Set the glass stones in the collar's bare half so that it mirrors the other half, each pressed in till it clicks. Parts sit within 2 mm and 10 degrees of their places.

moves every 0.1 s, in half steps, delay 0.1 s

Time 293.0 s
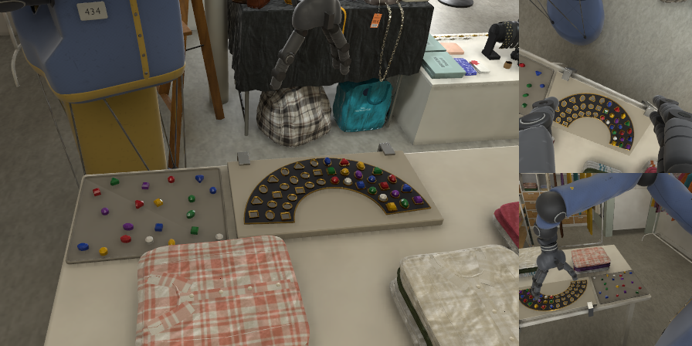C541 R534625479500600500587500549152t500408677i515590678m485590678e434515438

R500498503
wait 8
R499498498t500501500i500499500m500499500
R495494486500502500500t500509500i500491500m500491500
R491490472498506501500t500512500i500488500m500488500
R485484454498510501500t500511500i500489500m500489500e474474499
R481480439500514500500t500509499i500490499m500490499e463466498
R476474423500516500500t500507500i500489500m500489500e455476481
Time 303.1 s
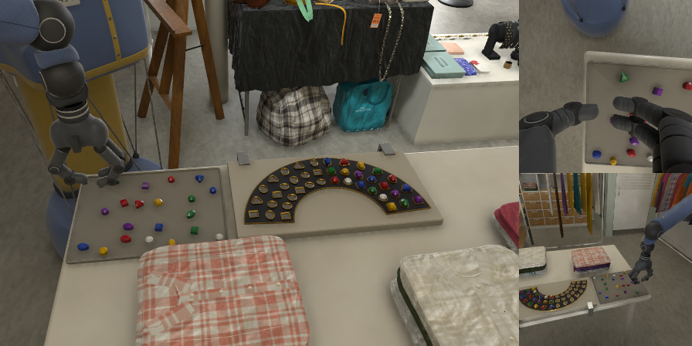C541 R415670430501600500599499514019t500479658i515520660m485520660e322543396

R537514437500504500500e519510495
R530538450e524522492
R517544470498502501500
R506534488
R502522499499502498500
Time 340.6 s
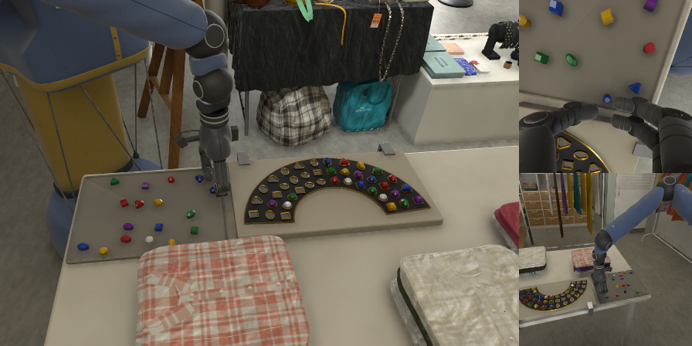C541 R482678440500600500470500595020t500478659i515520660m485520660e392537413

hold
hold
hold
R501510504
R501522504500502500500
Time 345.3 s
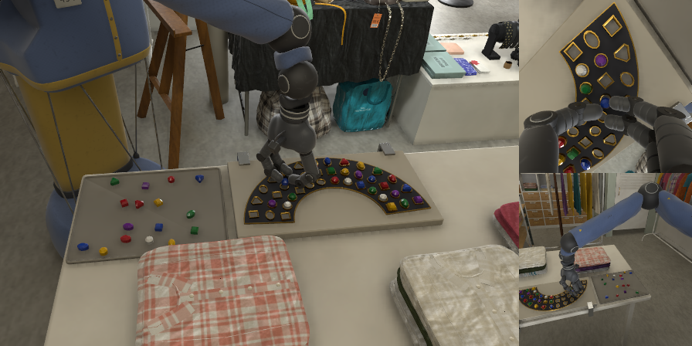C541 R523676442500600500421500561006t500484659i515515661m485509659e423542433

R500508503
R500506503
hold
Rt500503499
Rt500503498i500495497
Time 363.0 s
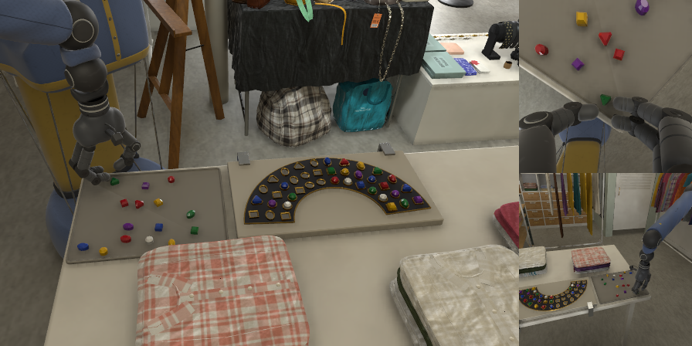C541 R419679447500600500425500434019t500478658i515520660m485520660e339544395

hold
hold
hold
R501510502
R500522500
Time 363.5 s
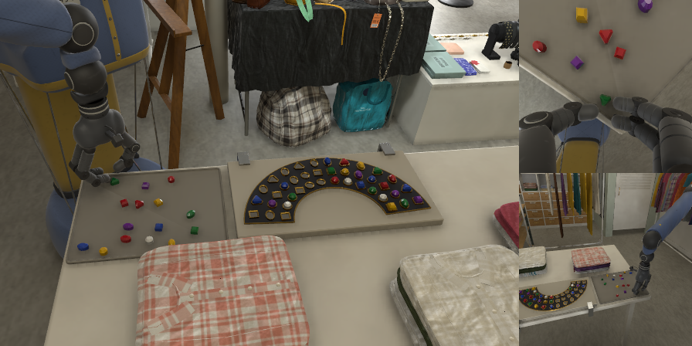C541 R419680447500600500426500433019t500478658i515520660m485520660e338545395

R499522498
R500512500
R500504503
hold
hold
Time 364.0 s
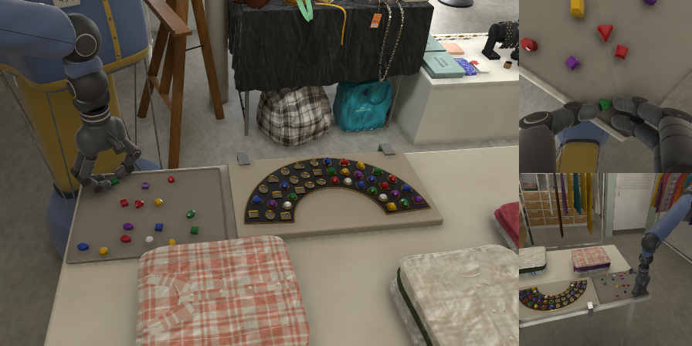C541 R419684447500600500426500433019t500478658i515520660m485520660e339548394

hold
Rt500506500i500495500m500495500
hold
Ri500495500m500495500
Rt500504500i500495500m500495500
Rt500498500i500500499m500495500
Ri500500499m500495500
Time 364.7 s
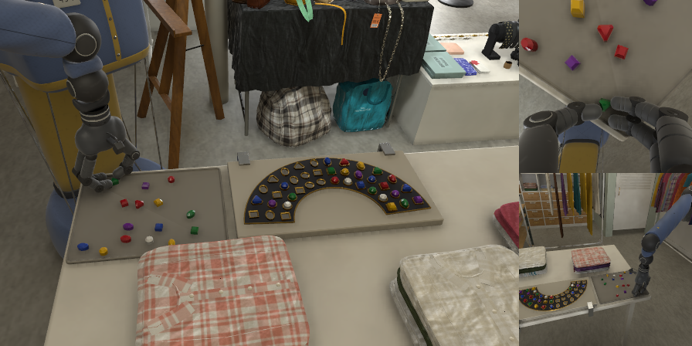C541 R419683447500600500426500433010t500483659i515517661m485514660e339548394

Rm500495500
Rm500495500
Rt500502499i500499500m500500499
Rt500505498i500497499m500499499
Rt500506500i500495500m500498500
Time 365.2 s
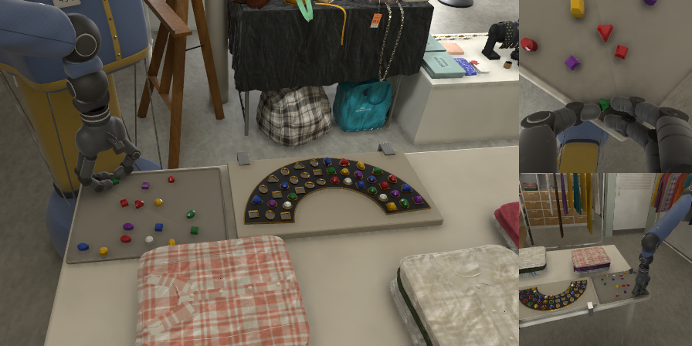C541 R419684447500600500426500433008t500482658i515516660m485509660e339548394

Rt500501500i500499500m500500501
Rt500502499i500498499m500499500
Rt500502498i500497498
R500494503t500504498i500496498m500498499
R500486503
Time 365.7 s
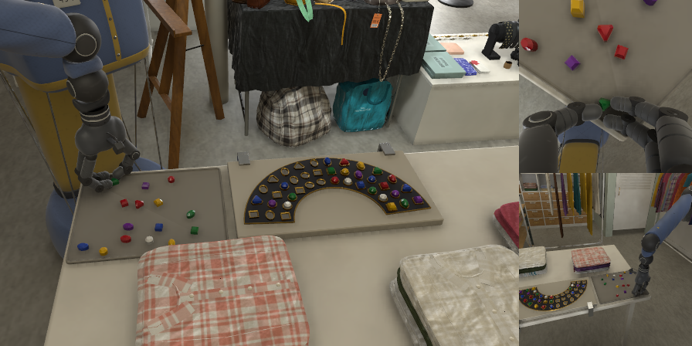C541 R419683447500600500426500433006t500483659i515516660m485508660e339547394

R504474502500502500500e495482506
R514460502500506500500
R532450503500510500500
R555448503500510500500
R578454501498510501500
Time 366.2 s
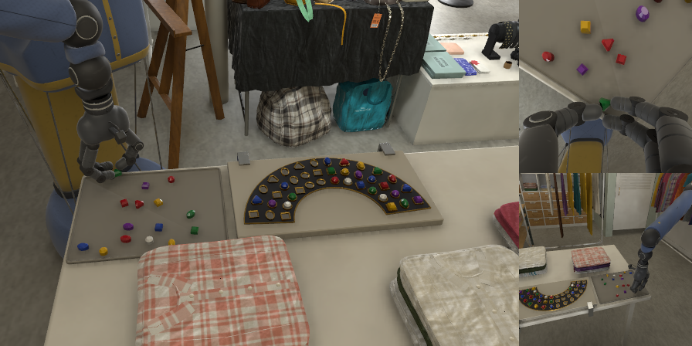C541 R425674447500600500422500437006t500484659i515517661m485506659e342541397

R595462503498510501500e574476519
R605474503500510500500e584484522
R610484502500510500500e587494519
R611492501500510500500e592504518
R611498504499510498500e590508520
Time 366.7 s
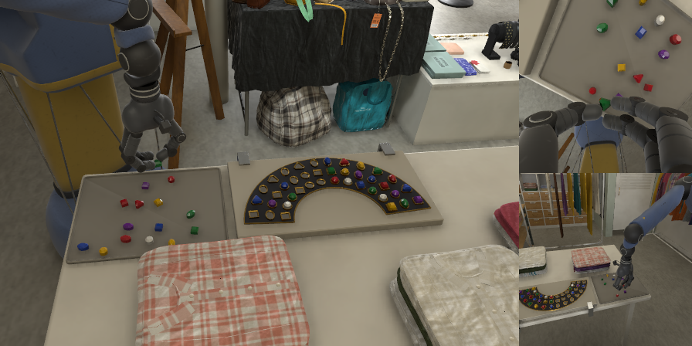C541 R452668447499600500417499445006t500484659i515517661m485506659e365536403

R611500504499510498500e591510524
R610498502499510498500e585510526
R611496501499510498500
R611498504499510498500
R611498504499510498500
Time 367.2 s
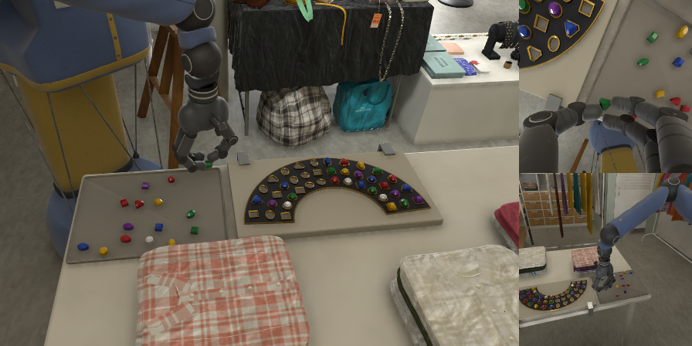C541 R481668447499600500412499453006t500484659i515517661m485506659e389539411

R610498502499510498500
R607500502498510497500
R600504502498510497500e575520539
R584512502499510498500e565526533
R564518502499510498500e552528526
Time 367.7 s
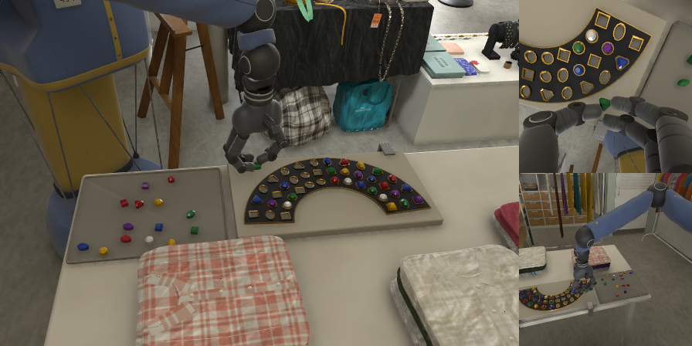C541 R508669448499600501408499461006t500484659i515517661m485506659e410543422

R541522501499508498500
R521520501499506498500
R510512503499504498500
R501504502
hold
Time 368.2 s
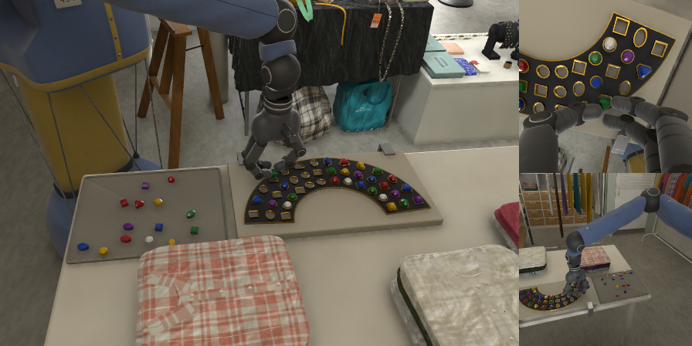C541 R514674448499600500406499466006t500484659i515517661m485506659e415548424

R500498503499500498500
hold
hold
R500506503
R498514504
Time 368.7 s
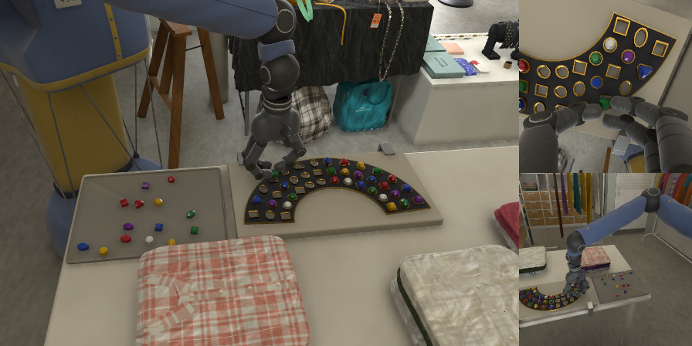C541 R514674448500600500406500466006t500484659i515517661m485506659e415548424

R498516504
R500510503
R500508503
R500504503
R500502503
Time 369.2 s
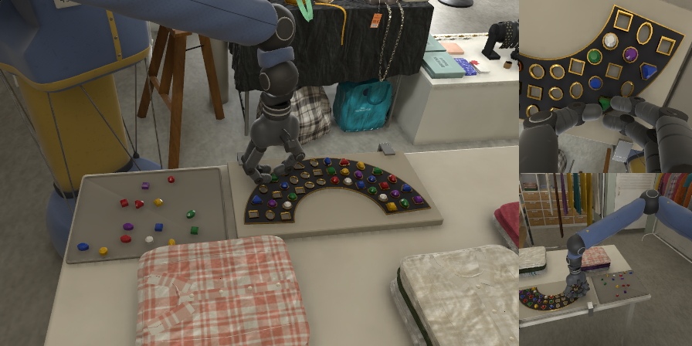C541 R514678448500600500406500466006t500484659i515517661m485506659e416550423

hold
hold
R501496502t500502499i500496499
R501492502t500501500i500499500
R500482503t500499500i500501500m500501500
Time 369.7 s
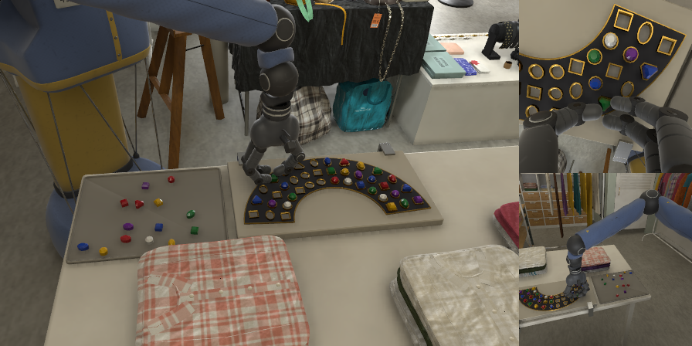C541 R514678448500600500406500466005t500484659i515517661m485506659e416550423

R500476503t500497500i500502500m500503500
R500480503t500496500i500504500m500504500
Rt500497500i500503500m500510501
Ri500500499m500509501
Rm500508501
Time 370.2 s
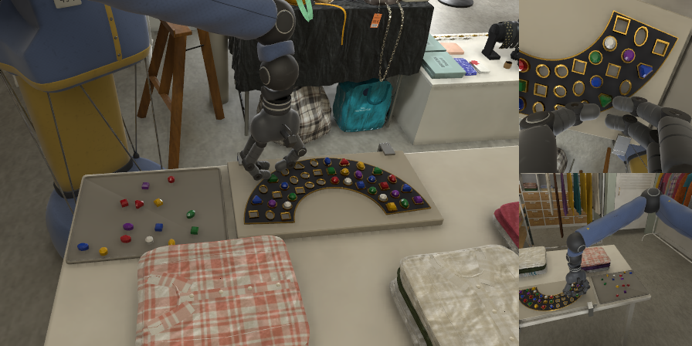C541 R514674448500600500406500466015t500480659i515520661m485514660e415548424

Rt500506499i500495499m500495500
R500500503t500507500i500495500m500495500
Rt500506500i500495500
R498502501t500504500i500495500m500495500
R498502501t500503500i500495500m500495500
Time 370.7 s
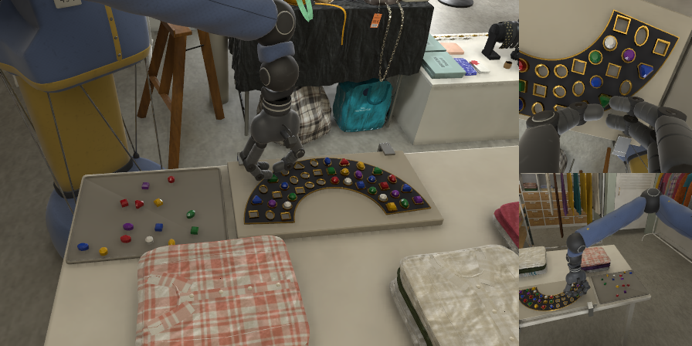C541 R514675448500600500406500466003t500487659i515514660m485511660e415548424

R497504502t500503500i500495500
R498504504t500504500i500495500
R500506503t500500499i500499499
R500510503t500503498i500497498m500496498
R500518503t500505497i500496498m500494497
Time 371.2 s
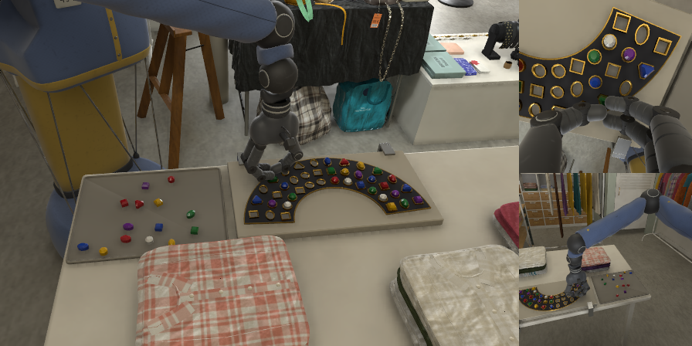C541 R514676448500600500406500466000t500491657i515508658m485506660e415549423

R500524503t500507497i500494498m500493496
R500532503
R498536501
R498538501
R498534501
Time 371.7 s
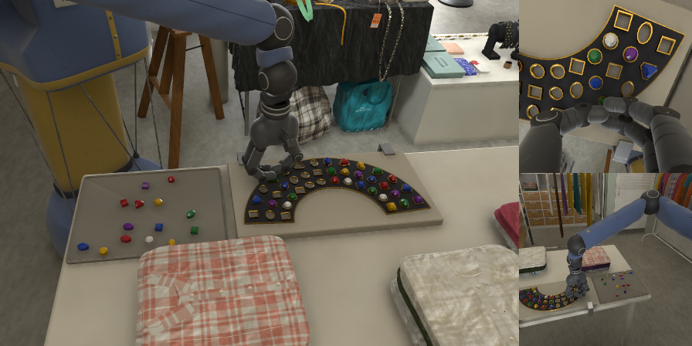C541 R514678448501600499406500466000t500493653i515506655m485503657e416551423

R498516501
R496498501
R497480500
R497466502e494482502
R492458503t500505498e490472503
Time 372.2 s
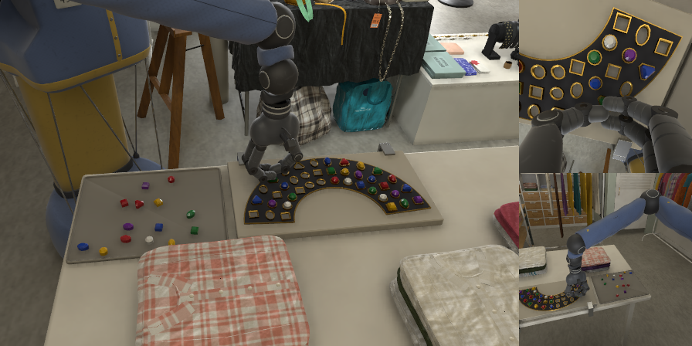C541 R514675448500600500406500466000t500494656i515505658m485504659e415548423

R490464503
R493478500
Ri500496498
hold
hold
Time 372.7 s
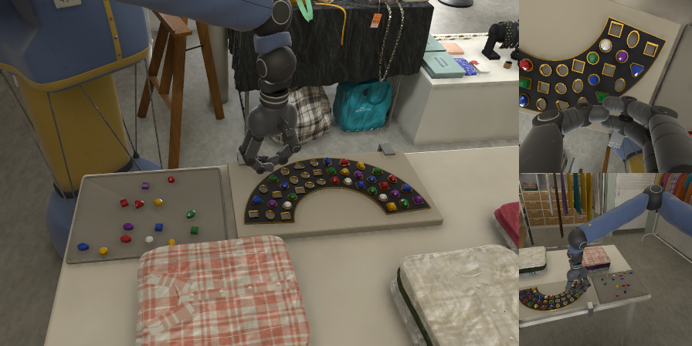C541 R513670448500600500406500466000t500494656i515505658m485504659e413545423

Rt500502500i500499500m500498499
Rt500498501i500502501m500501500
Rt500498502i500502502
R494496502t500497501i500502501m500502500
R480488500502500499500t500494501i500505501m500505500
R461484495500502497500t500489502i500511501m500511501
R438488487502506496500t500488501i500512501m500513501
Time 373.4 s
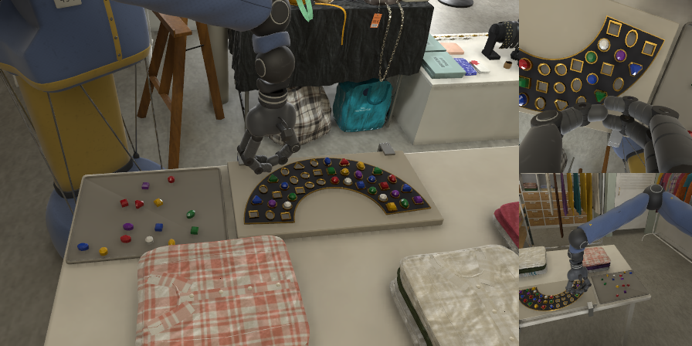C541 R510669447500600500406501466000t500489658i515509659m485508659e408543421

R419494486502506496500
R404496483502506496500t500495500i500505500m500506500
R396496481502506496500
R391498479502506496500e394500450
R389498479502506496500
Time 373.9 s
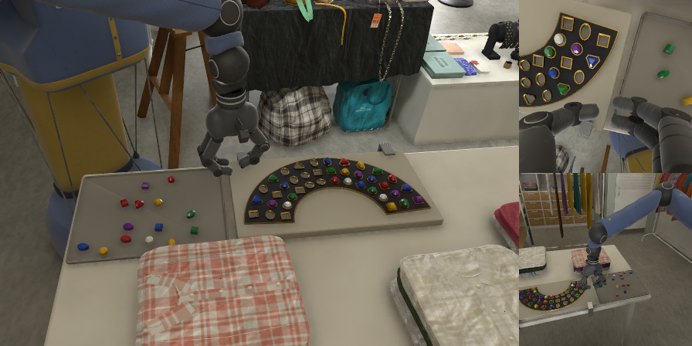C541 R487668442505600501404505471019t500478659i515520660m485520660e383543407

R390498481502506499500
R390498481502506499500
R391498479500506497500e385508467
R390500481502508496500e378510472
R393502481502508496500e380516478
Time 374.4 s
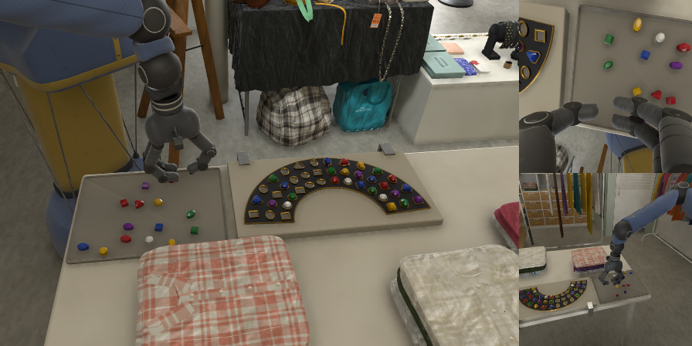C541 R458668436510600502403510477020t500478659i515520660m485520660e352544397

R396510481502506499500e384524480
R404522483502506499500e391532482
R419532486500506497500e406538486
R440538490500506497500e428540487
R464536495500506497500e453534491
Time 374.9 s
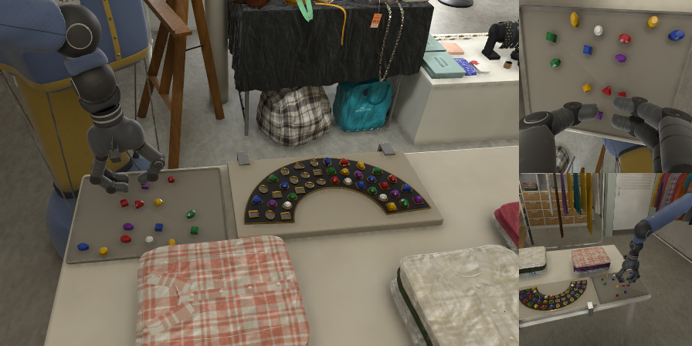C541 R433674431513599502402514483020t500478659i515520660m485520660e326551393

R482528499500504497500
R494518502
R500506503500502500500
R500500503
hold
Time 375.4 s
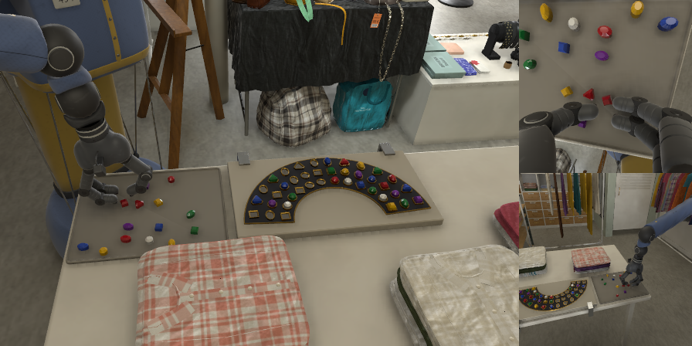C541 R430680430515599503402515486020t500478659i515520660m485520660e323555392

hold
R500508503
R500518503500498500500
R500520503
R500512503
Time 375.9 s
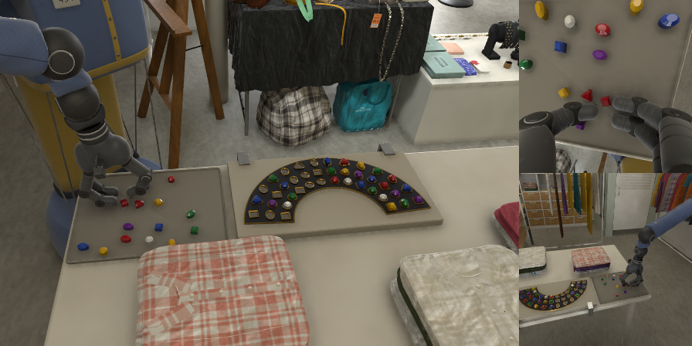C541 R429682430515599503402515485020t500478659i515520660m485520660e324557391

hold
hold
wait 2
Rt500506500i500496500m500496500
Ri500495500m500495500
Rt500506500i500495500m500495500
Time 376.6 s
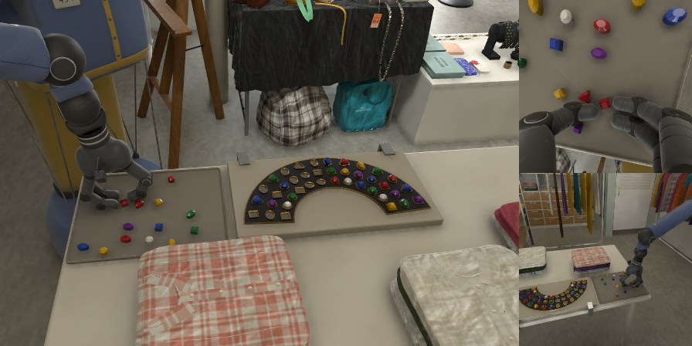C541 R429684430515599503402515485016t500480659i515519660m485519660e324557391

Rt500504500i500495500m500495500
Rt500503500i500495500m500495500
Rt500498500i500499500m500495500
Ri500500499m500495500
Rm500495500
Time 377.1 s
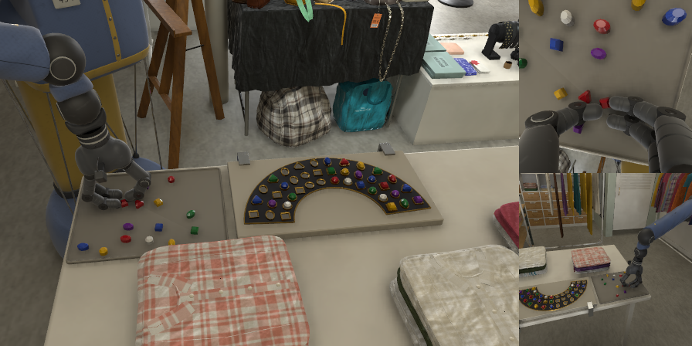C541 R429683430515599503402515485007t500484659i515514661m485511660e324557391

Rt500503499i500498499m500500499
Rt500505498i500496499m500500499
Rt500506500i500495501m500498500
Rt500501499i500499500m500498500
Rt500503498i500497498m500497499
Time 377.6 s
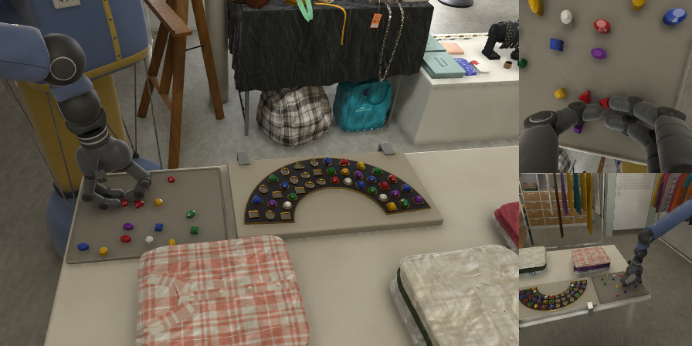C541 R430683430515599503402515485005t500484660i515514661m485509660e324557391

hold
Rt500504498i500496498m500497499
R500490503m500498500
R501480502
R510464503499504498500
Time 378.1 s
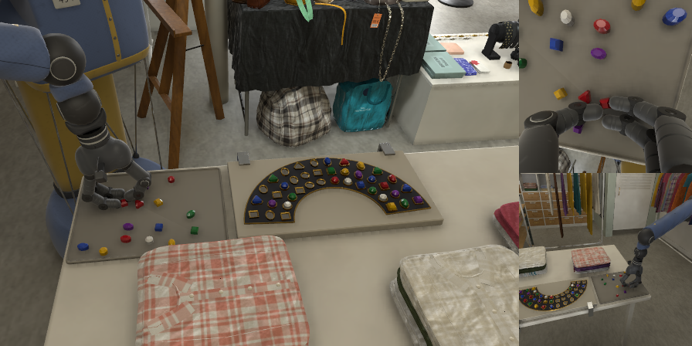C541 R429683430515599503402515485003t500485659i515515661m485505659e324556391

R522454503500508500500e510472507
R546448505500510500500
R570448507498510501500
R593456507498510501500
R606468507500510500500e596478510
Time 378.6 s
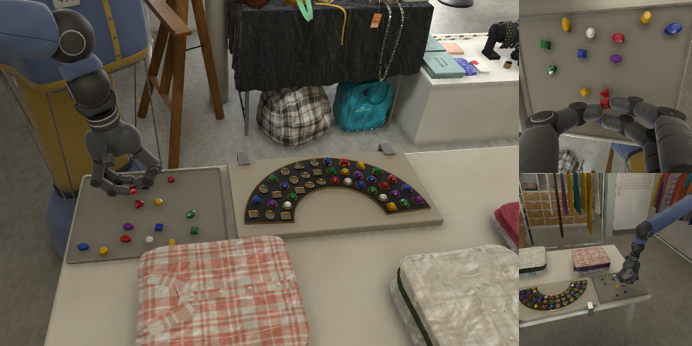C541 R441671431515599501401515492003t500485659i515515661m485505659e336548394

R613480507500510500500i500494497e601486511
R614490509499510498500e606494515
R616496507499510498500e606502517
R616498507499510498500e603506520
R614498509499510498500e604508524
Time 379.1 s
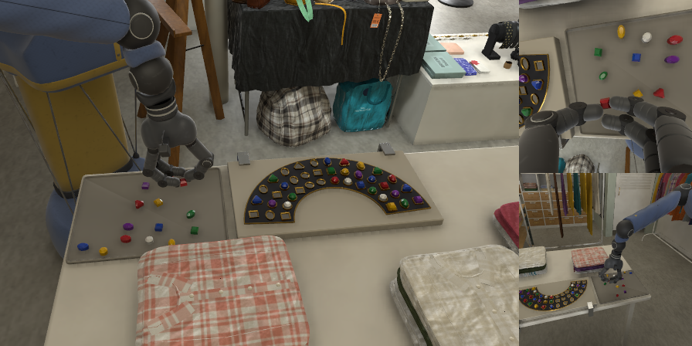C541 R471668432515599500401515502003t500485659i515515661m485505659e365546399

R614496509499510498500e601510527
R616496507499510498500e599512531
R614498509499510498500e599516535
R609502508499510498500e592518536
R599506508499510498500
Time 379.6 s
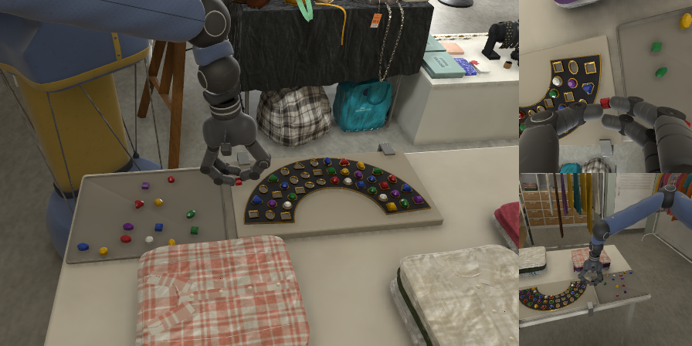C541 R501668434514599499402514510003t500485659i515515661m485505659e392548408

R578514506498510497500
R556522505498510497500
R532524503499508498500
R517518502499506498500
R504508502
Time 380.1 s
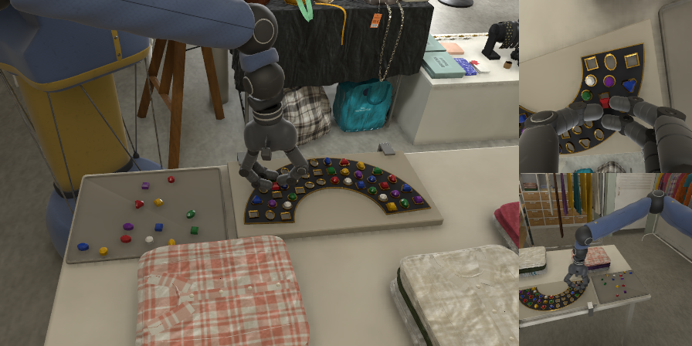C541 R517673435514599498403515518003t500485659i515515661m485505659e404553414

hold
hold
R500506503500492500500
R500516503500488500500
R500518503500490500500
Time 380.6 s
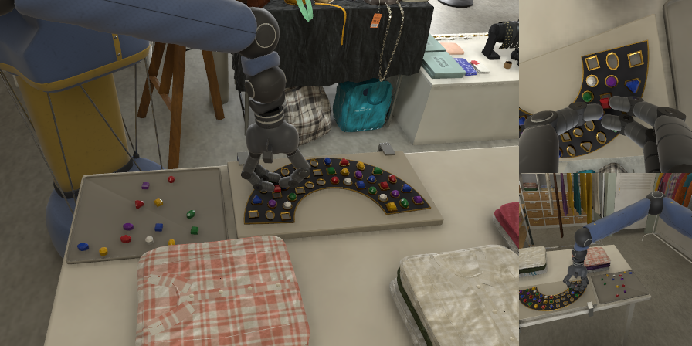C541 R517675435515599498402515516003t500485659i515515661m485505659e404554413

R500512503
R500506503
R500502503
R500500503
hold
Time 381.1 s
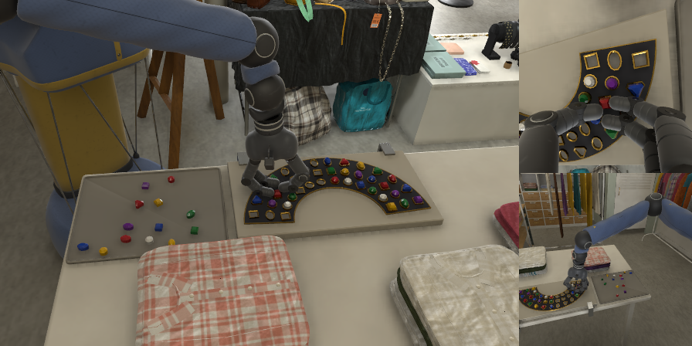C541 R517678435515599498402515513003t500485659i515515661m485505659e404556413

hold
R501496502500500503500t500502499i500496498
R501492502500500507500t500501500i500499499
R503484500502500519500t500499500i500501500m500501500
R503476500503500528500t500498500i500502500m500503500
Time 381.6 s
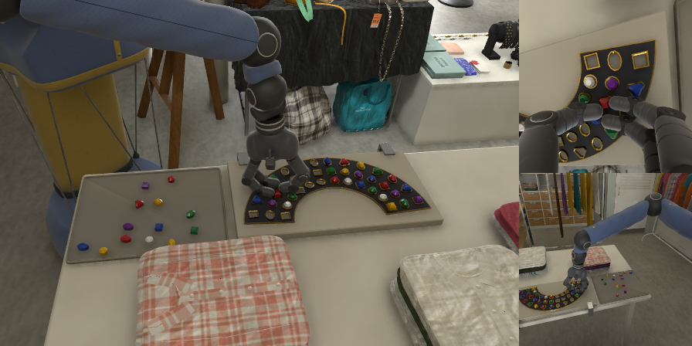C541 R517677435511599499402512513003t500484659i515514660m485505659e409554416

R504480502503500520500t500496499i500504500m500504500
Rt500497500i500503500m500510501
Rt500499500i500501500m500509501
hold
R500498503t500507500i500495500m500496501
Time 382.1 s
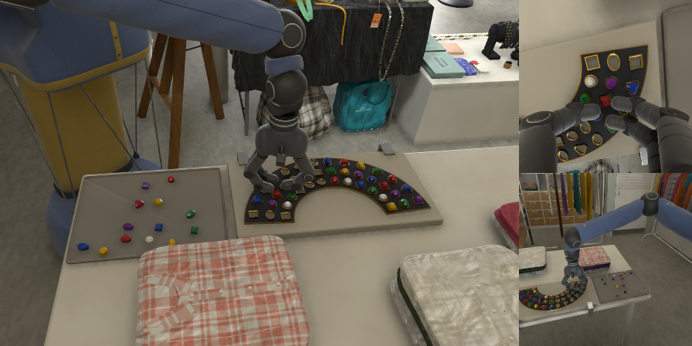C541 R517675435500600501401500513012t500481659i515517660m485514660e414553421

Rt500507499m500495500
R500500503t500507499i500495500
R500502503t500505500i500495500m500495500
Ri500495500m500496500
R500500503t500503500i500495500
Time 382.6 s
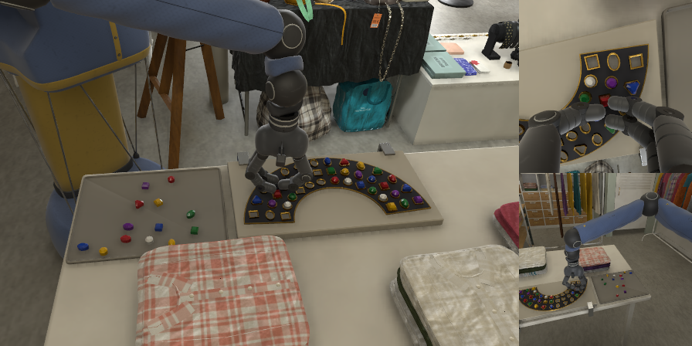C541 R517675435500600501401500513000t500490659i515511660m485509660e414553421

R500502503t500501499i500497499m500498499
R500506503t500505496i500495497m500495497
R500510503t500508495i500494496m500493496
R500516503i500494497
R498524501m500494497
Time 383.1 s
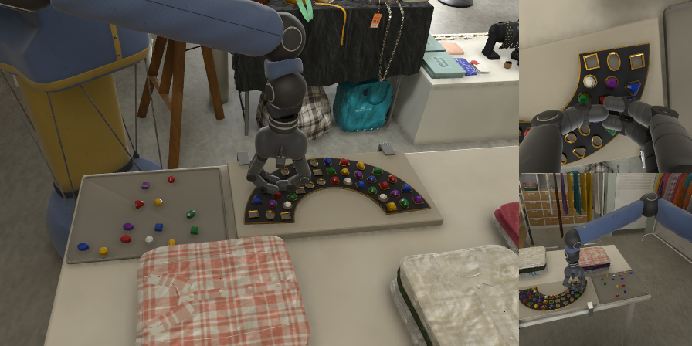C541 R517677435500600501401500513000t500494656i515505657m485505659e415554421

R498530501
R498536501e511522502
R498536501m500495498
R498532501501500502500
R498516501
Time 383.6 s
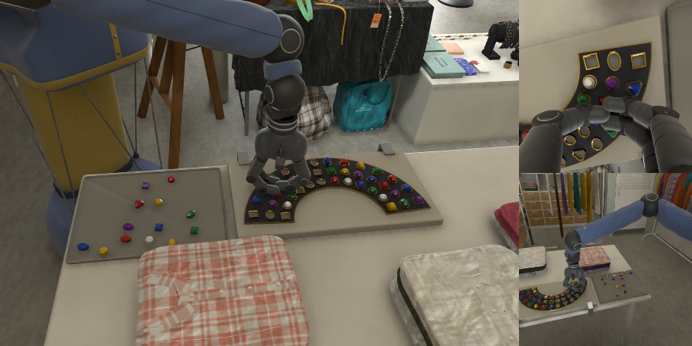C541 R517678435501600500401501513000t500495654i515506655m485504657e415555421

R498498501
R498480501
R497466502
R492458503i500496499m500496498
R490464503t500504498i500497499m500497498
